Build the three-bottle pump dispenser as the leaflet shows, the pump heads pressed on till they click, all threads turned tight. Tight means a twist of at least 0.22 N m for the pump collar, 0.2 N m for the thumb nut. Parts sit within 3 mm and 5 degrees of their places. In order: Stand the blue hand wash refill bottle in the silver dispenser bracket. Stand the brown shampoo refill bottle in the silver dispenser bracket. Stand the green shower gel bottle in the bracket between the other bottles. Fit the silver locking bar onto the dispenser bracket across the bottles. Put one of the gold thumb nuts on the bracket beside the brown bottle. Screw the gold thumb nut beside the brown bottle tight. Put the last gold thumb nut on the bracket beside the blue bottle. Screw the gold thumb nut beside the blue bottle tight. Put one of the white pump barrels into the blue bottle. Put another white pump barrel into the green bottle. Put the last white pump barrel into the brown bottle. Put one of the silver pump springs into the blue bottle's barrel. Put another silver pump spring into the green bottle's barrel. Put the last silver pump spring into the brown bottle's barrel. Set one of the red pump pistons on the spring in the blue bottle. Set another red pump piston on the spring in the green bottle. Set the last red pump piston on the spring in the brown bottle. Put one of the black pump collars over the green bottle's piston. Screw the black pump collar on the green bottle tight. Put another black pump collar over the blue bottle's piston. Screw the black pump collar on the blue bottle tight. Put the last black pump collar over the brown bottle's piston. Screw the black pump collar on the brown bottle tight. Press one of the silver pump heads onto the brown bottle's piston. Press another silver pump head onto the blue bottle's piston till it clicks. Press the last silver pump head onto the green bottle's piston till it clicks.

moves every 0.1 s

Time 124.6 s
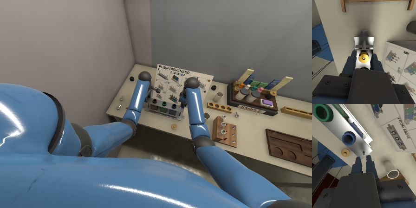C558 R548682358500600500575500566014e552638279 L484691379500600500540500592037e463643302 E518558

L500499500500443500500
L500500500500443500500
L500500500500442500500
L500500499500442500500
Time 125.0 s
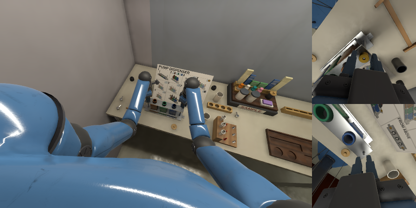C558 R548682358500600500575500566014e552638279 L484691379500600500455500589037e463643302 E518558

L500499499500446500477
L500499500500464500500
L500500500500483500500
hold
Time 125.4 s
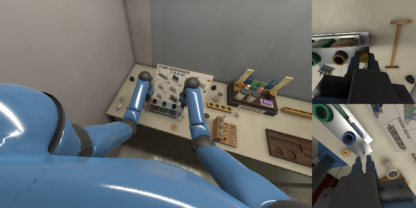C558 R548682358500600500575500566014e553638279 L484691379500600500414500552023e463643302 E518558

hold
hold
hold
hold
L500500499500523500500
